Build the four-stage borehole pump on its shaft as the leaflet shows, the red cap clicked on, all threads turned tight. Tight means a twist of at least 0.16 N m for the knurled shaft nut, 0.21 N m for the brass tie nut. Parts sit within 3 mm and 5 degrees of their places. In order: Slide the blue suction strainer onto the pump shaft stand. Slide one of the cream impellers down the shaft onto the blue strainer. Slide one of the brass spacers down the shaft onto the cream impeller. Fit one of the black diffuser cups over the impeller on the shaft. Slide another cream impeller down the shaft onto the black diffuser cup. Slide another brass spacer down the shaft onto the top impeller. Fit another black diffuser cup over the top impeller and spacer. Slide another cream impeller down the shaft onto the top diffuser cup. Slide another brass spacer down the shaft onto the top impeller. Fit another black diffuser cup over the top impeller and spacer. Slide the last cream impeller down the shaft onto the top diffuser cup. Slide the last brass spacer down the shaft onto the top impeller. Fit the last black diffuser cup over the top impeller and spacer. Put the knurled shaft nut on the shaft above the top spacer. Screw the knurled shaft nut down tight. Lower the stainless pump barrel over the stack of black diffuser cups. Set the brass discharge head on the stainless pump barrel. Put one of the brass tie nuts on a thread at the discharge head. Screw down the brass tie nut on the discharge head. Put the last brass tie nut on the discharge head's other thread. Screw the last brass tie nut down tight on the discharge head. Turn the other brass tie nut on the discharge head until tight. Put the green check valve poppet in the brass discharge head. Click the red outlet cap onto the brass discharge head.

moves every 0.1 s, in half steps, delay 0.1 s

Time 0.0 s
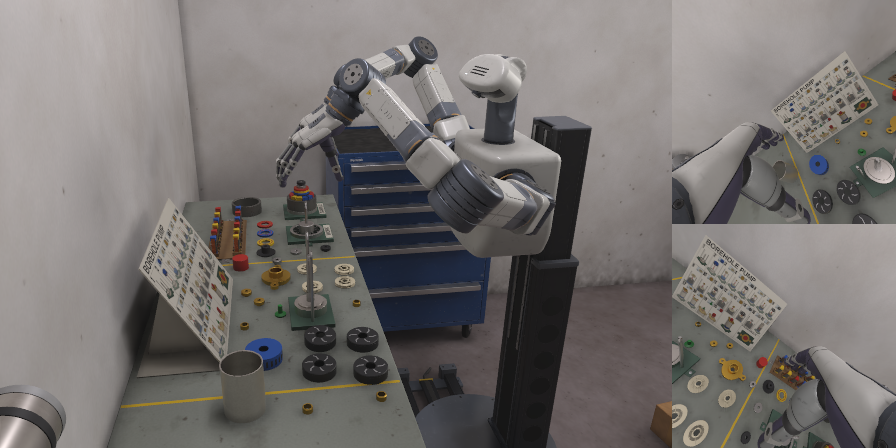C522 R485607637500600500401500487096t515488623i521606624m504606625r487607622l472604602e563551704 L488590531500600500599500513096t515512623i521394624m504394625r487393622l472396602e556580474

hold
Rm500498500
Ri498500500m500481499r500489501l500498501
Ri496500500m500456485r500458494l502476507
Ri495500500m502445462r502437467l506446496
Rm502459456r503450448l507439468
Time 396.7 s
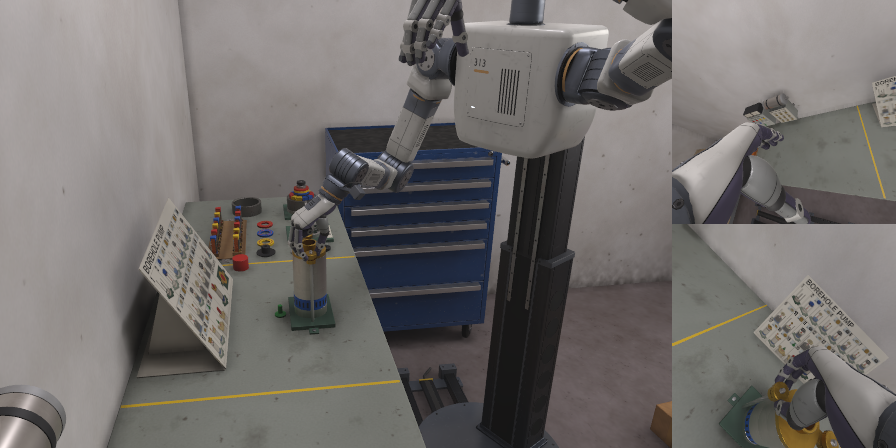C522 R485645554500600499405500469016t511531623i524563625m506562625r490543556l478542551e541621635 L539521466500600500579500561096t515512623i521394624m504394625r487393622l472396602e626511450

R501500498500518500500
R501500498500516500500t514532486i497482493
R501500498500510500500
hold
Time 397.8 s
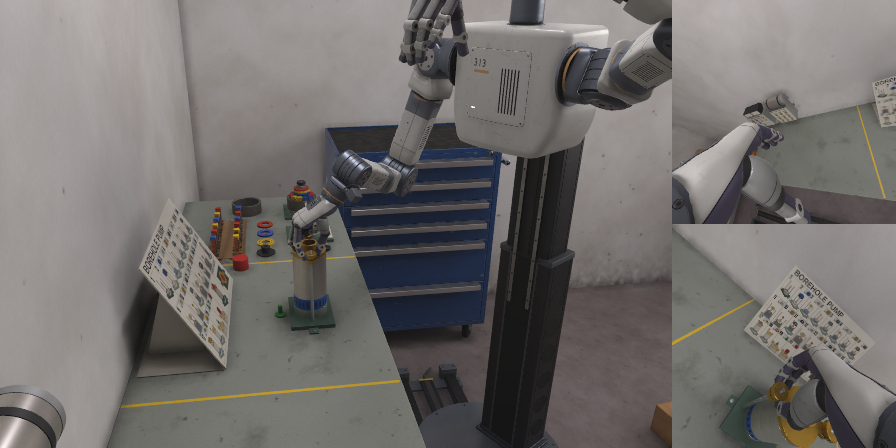C522 R485645553500600499402499480018t508529623i525563625m506563626r490543556l478542551e542622631 L539521466500600500579500561096t515512623i521394624m504394625r487393622l472396602e626511450

Rt503491500i500510500m500510499r500499502l500499501
Rt505490501i499510500m500511500r500498506l500500503
Rt504494501i499506500m500507500r500499504l500499503
Rt503499501i499501500m500502500r500497504l501498506
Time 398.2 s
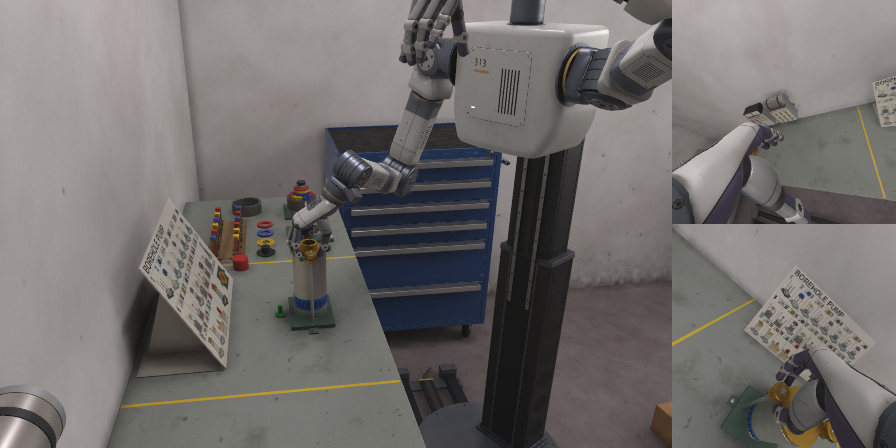C522 R485645553500600500402500480038t512520624i524573625m506573625r490541559l478541553e543622631 L539521466500600500579500561096t515512623i521394624m504394625r487393622l472396602e626511450

Rm500499500r500499505
Rt501501500l500500503
Rr500501503l500500502
hold
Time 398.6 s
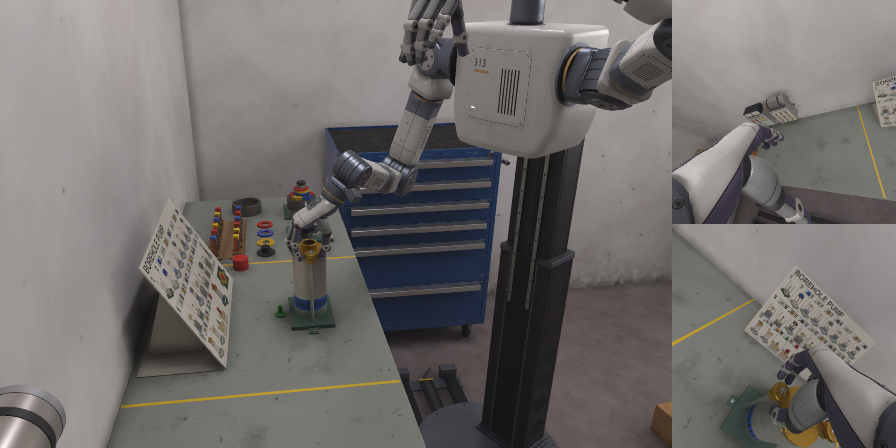C522 R485645553500600500402500480037t514521624i524573625m506573625r490540565l478540558e543622631 L539521466500600500579500561096t515512623i521394624m504394625r487393622l472396602e626511450

Rr500500501
R500500500500498500500t501501500
R500500500500480500500t501505500i500498500m500498500
R500500500500458500500t501500500i500501500m500499500
R499500502500434500500t500506499i500497500m500497499e454466570
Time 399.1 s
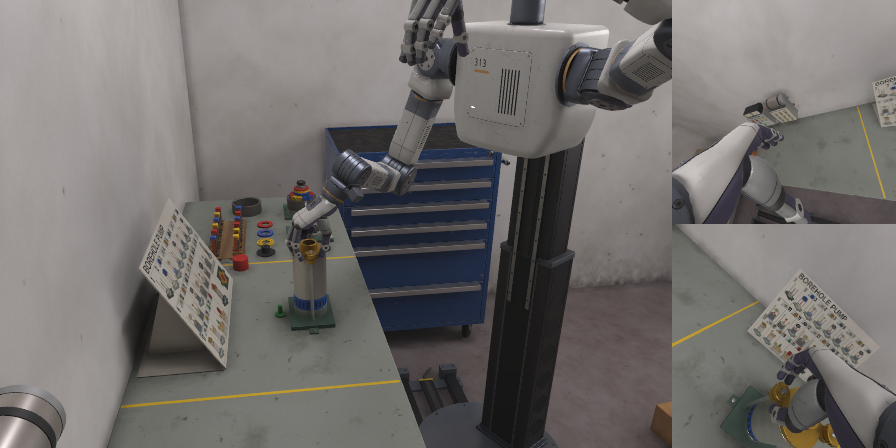C522 R485645553500600500406500467034t515523624i524572625m506572625r490540566l478539559e541621635 L539521466500600500579500561096t515512623i521394624m504394625r487393622l472396602e626511450

R499500502500420500500t500499500i500499500m500499500
R499500502500424500500i500499500
R499500502498440499500
R500500500498466499500m500501500
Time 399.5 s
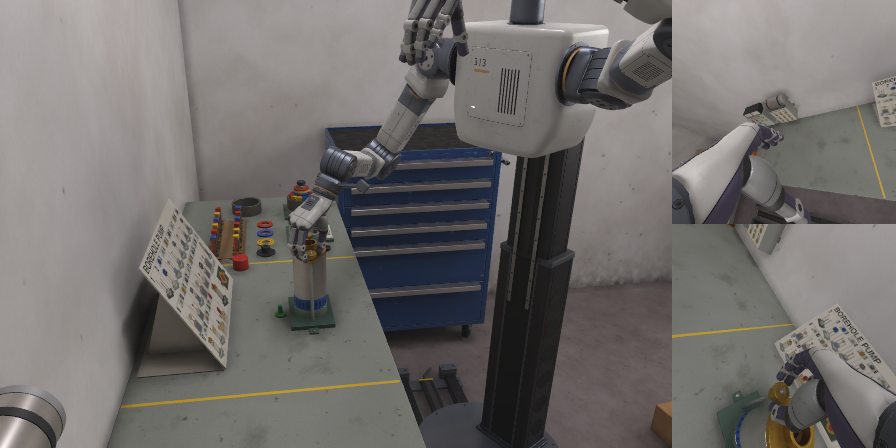C522 R485645553500600500433500426033t516523624i524571625m506571625r490540566l478539559e530612648 L539521466500600500579500561096t515512623i521394624m504394625r487393622l472396602e626511450

Rt499499500
Rt499499500
hold
hold
R501502503
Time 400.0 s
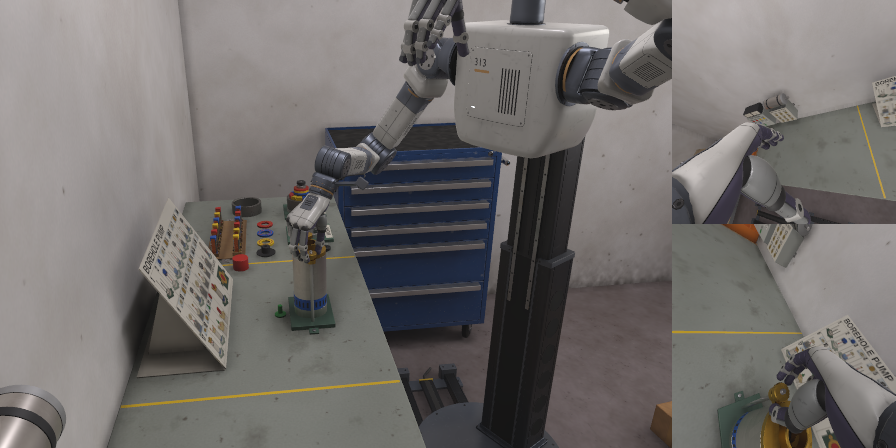C522 R485645553500600499437499422034t515522624i524571625m506572625r490540566l478539559e529611649 L539521466500600500579500561096t515512623i521394624m504394625r487393622l472396602e626511450

Rt500504500i500495500m500495500
R502502501
Rt500504500i500495500m500495500
Rt500504500i500495500m500495500
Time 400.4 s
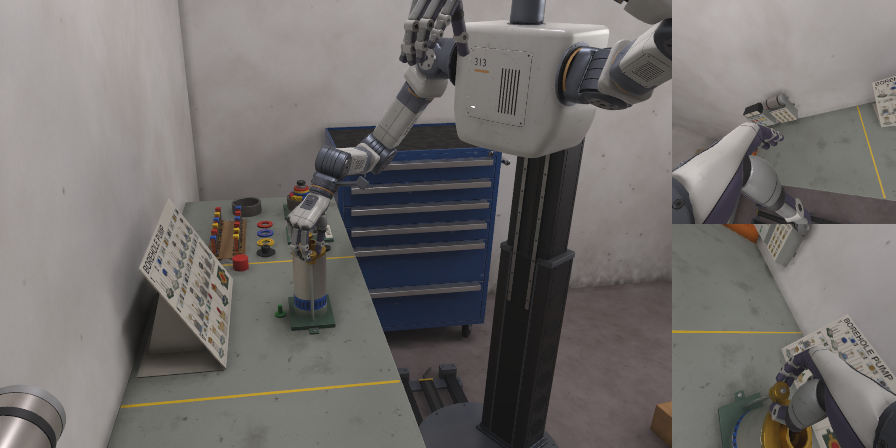C522 R486645553500600499437499422027t515525624i524566625m506567625r490540566l478539559e529611649 L539521466500600500579500561096t515512623i521394624m504394625r487393622l472396602e626511450

Rt500504500i500495500m499500500
Rt500504500i500501500m500501500
Rt500504500i500501500
Rt500505500
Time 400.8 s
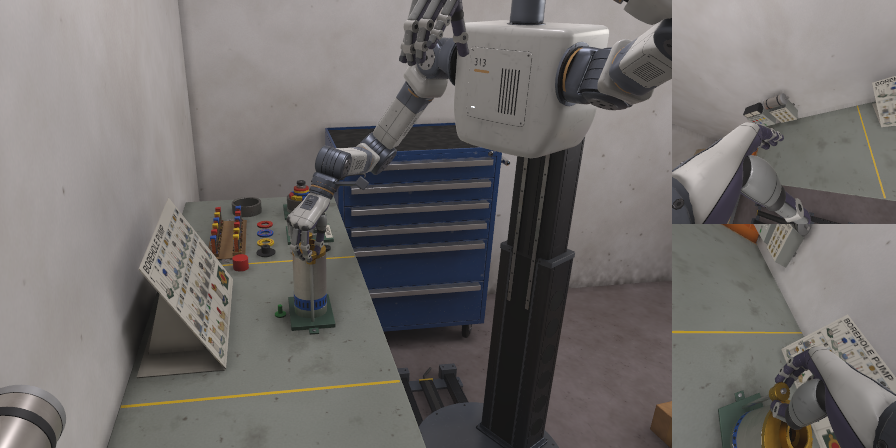C522 R486645553500600499437499422023t514528624i524566626m506567625r490540566l478539559e529611649 L539521466500600500579500561096t515512623i521394624m504394625r487393622l472396602e626511450

R500502500500498500500t501505500
Rt501507498i499495499m500496499
R498502499t502519493i498488496m499490496r500501498l501500498
Rt504530487i497483494m499484493r500500497
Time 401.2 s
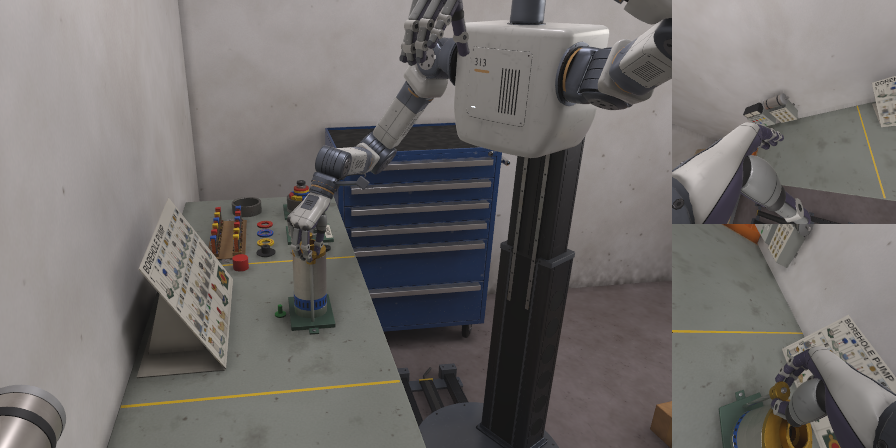C522 R486645553500600499438500422020t515531624i524564625m506566625r490540565l479539559e528611650 L539521466500600500579500561096t515512623i521394624m504394625r487393622l472396602e626511450

Rl501500497
Rt503524491i498488496m500489496r500500497
R497500501500502500500t502522492r500500497l500500498
R497500501500508500500i499488496r500500497l500500498
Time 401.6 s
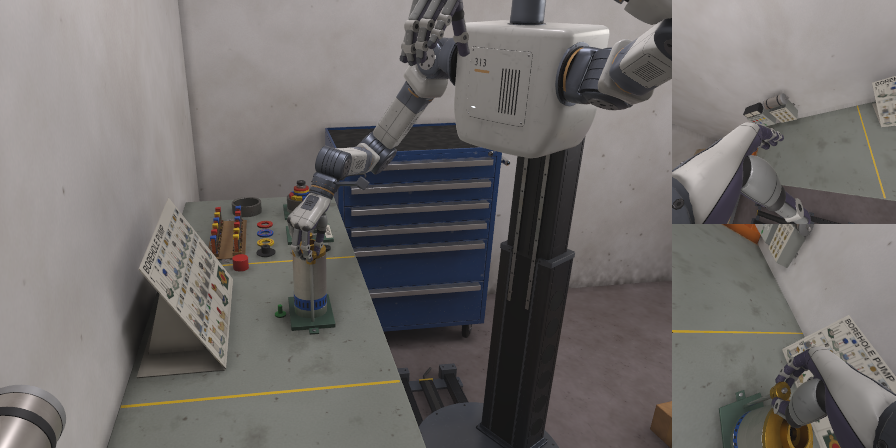C522 R486645553500600499438500422018t515531624i523564625m506566625r490540561l479539556e529611650 L539521466500600500579500561096t515512623i521394624m504394625r487393622l472396602e626511450

R498500499500514500500t502524491r500500497l500500498
R498500499500516500500t503527489i498486495m499487495l500501498
R497500501500516500500t504530487i497485495m499485494r500501497l500501498
R497500501500516500500t505532485i497484494m499484493l500501498
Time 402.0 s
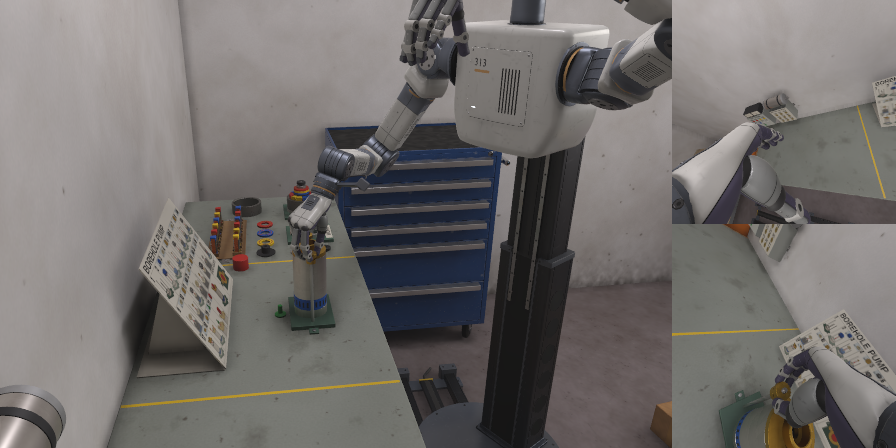C522 R486645553500600499430500428018t513532624i524563625m506566625r491540558l479540553e531613648 L539521466500600500579500561096t515512623i521394624m504394625r487393622l472396602e626511450

R497500501500518500500t505532486
R497500501500518500500r499501499l500501499
R497500503500518500500
R497500503502518501500
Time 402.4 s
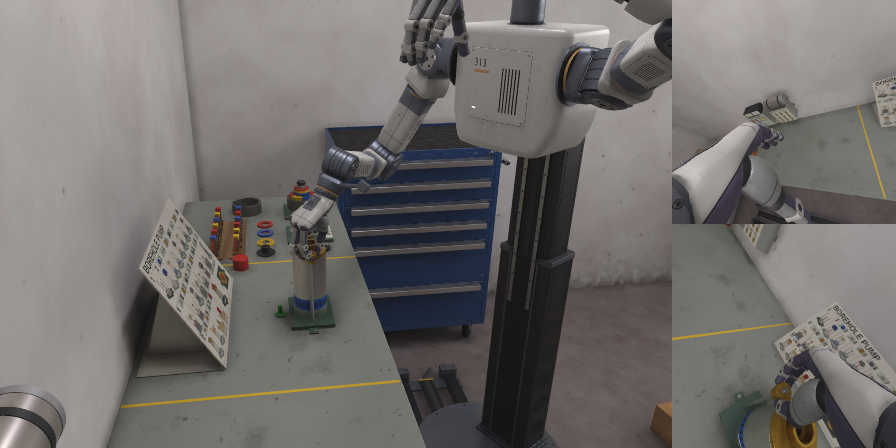C522 R486645553500600499423500437017t511532624i524562625m505566625r490541557l478541551e534615645 L539521466500600500579500561096t515512623i521394624m504394625r487393622l472396602e626511450

R497500503502518501500t509532486m500483493r500502499
R497500503500518500500
R497500503500518500500
R497500503500518500500
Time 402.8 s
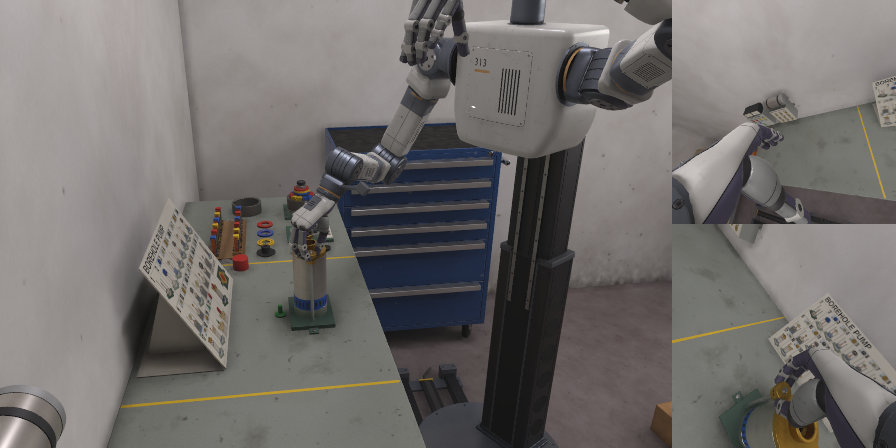C522 R486645553500600499416500446017t510532623i525562625m505566625r490543556l478541551e536617642 L539521466500600500579500561096t515512623i521394624m504394625r487393622l472396602e626511450

R497500503500518500500
R497500503500518500500t511531486
R497500503502518501500
R497500503502518501500t513531486
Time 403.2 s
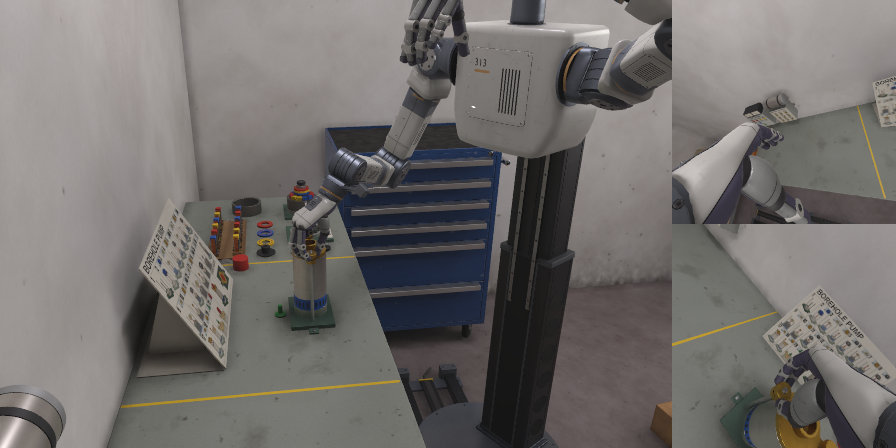C522 R486645553500600499410500456016t509533623i525561625m505566625r490543556l478541551e539619639 L539521466500600500579500561096t515512623i521394624m504394625r487393622l472396602e626511450

R496500505500518500500
R496500505500518500500
R496500505500518500500t515531486
hold
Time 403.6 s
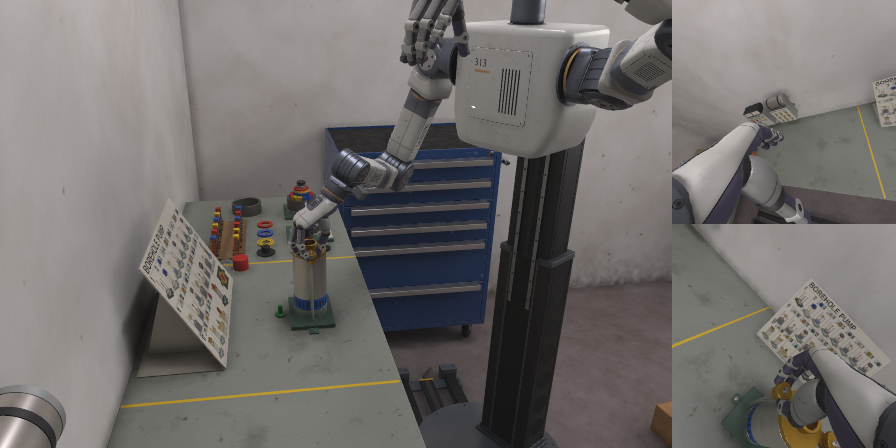C522 R486645553500600499406499466016t509533623i525561624m505566625r490543556l478541551e541621636 L539521466500600500579500561096t515512623i521394624m504394625r487393622l472396602e626511450

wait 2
Rt509517495i498493498m500491497
Rt499500500i500499500m500499500
Rt500498500i500502500m500502500
Rt500496500i500504500m500504500
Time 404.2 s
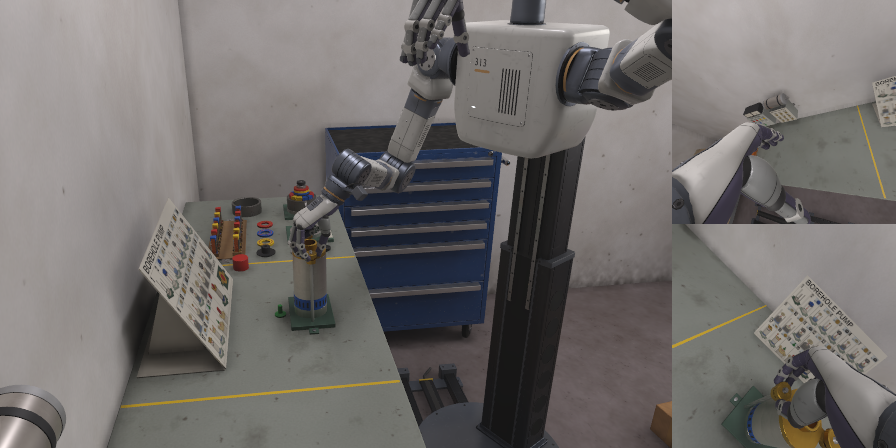C522 R486645553500600499406499467019t508531623i526562625m506568626r490543556l478541551e541621635 L539521466500600500579500561096t515512623i521394624m504394625r487393622l472396602e626511450

R496500505t503489500i500509500m500509500r500499502l500499502
Rt505489500i500510500m500506500r500497503l500499504
Rt505493501i498507501m501501500r500499505l500499503
Rr500499503l501499505
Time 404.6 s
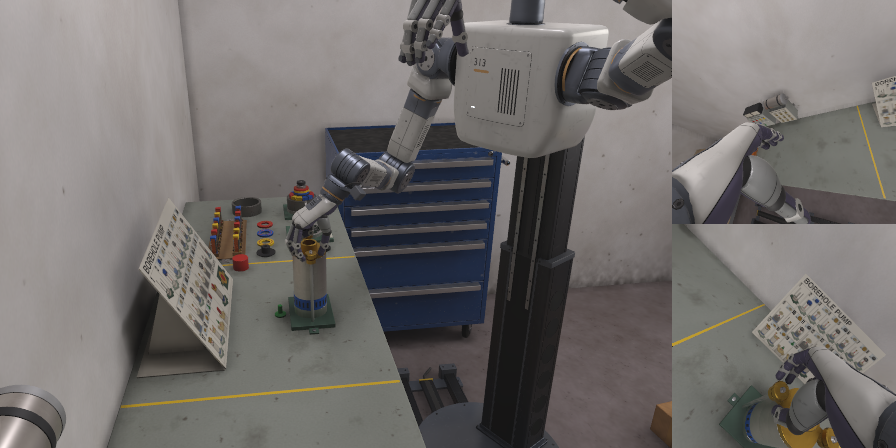C522 R486645554500600499405500468039t513520624i525573625m506575625r490541559l478540554e541621635 L539521466500600500579500561096t515512623i521394624m504394625r487393622l472396602e626511450

Rt502501501i498499500
Rr500499505l501499504
Rl500500502
Rr500500504
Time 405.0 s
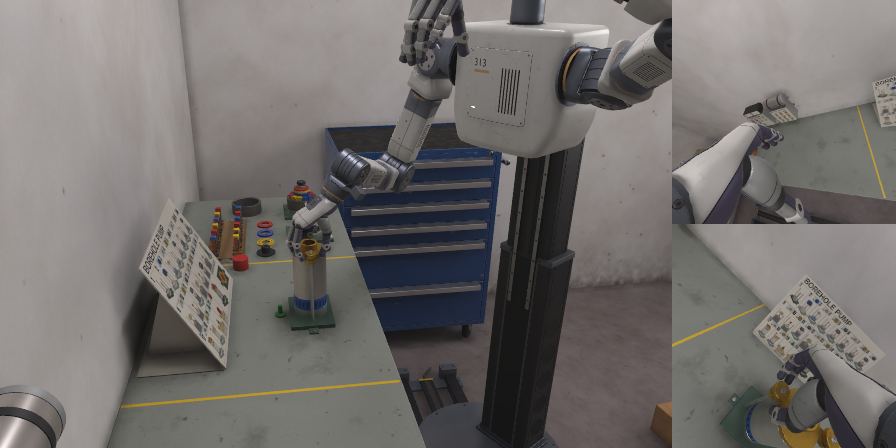C522 R486645553500600499405500468037t514521625i523572625m507573625r490540564l479539559e541621635 L539521466500600500579500561096t515512623i521394624m504394625r487393622l472396602e626511450

hold
R500500500500498500500t501502500m500499500
R500500500500484500500t501501500i500499500
R500500500502466501500m500499500
R499500502502446501500
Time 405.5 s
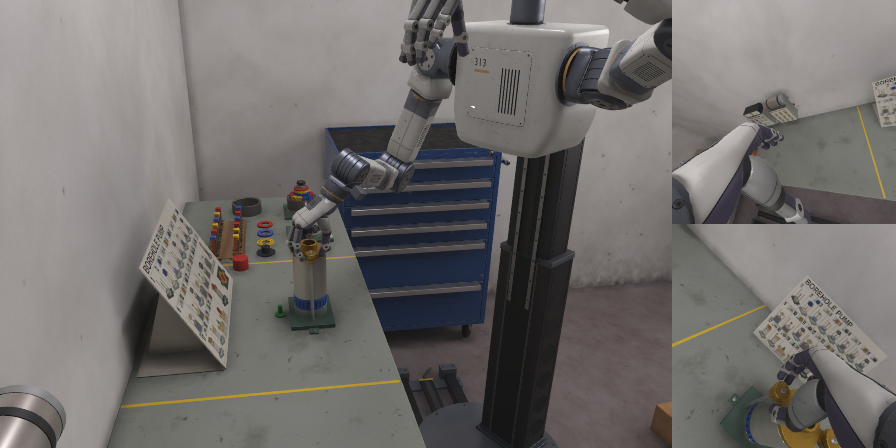C522 R486645553500600499408500462035t515522625i523572625m506572625r490540566l478539559e539620638 L539521466500600500579500561096t515512623i521394624m504394625r487393622l472396602e626511450

R499500502500432500500
R499500502498436499500
R499500502498450499500
R500500500500472500500t498500500
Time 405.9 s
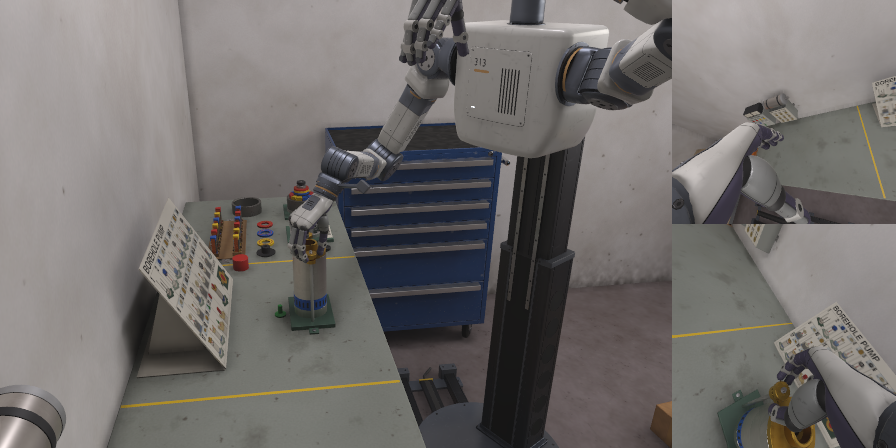C522 R486645553500600500431500427034t517522625i523571625m506572625r490540566l478539559e530612648 L539521466500600500579500561096t515512623i521394624m504394625r487393622l472396602e626511450

hold
Rt495500499
Rt494500499
R497500503
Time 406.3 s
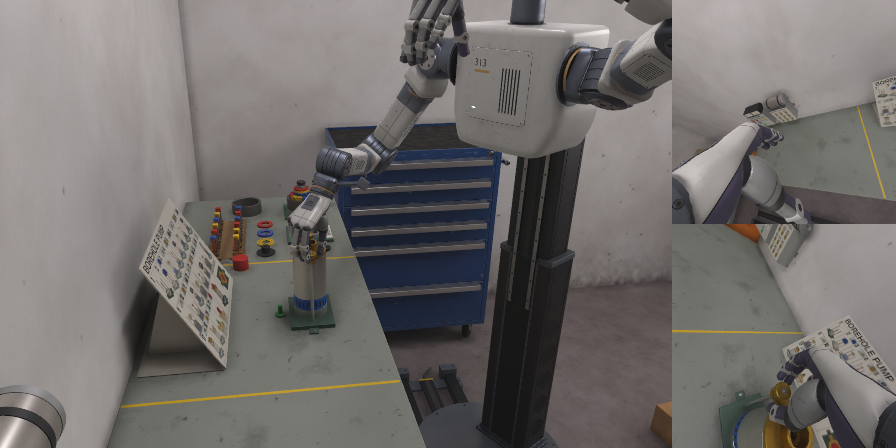C522 R486645553500600500438500422034t518522624i523571625m506572625r490540566l478539559e529611649 L539521466500600500579500561096t515512623i521394624m504394625r487393622l472396602e626511450

Rt493500500
hold
R495500502t492500500
R492500503500500500500
R490500504t496505500i500496500m500495500
Rt497505500
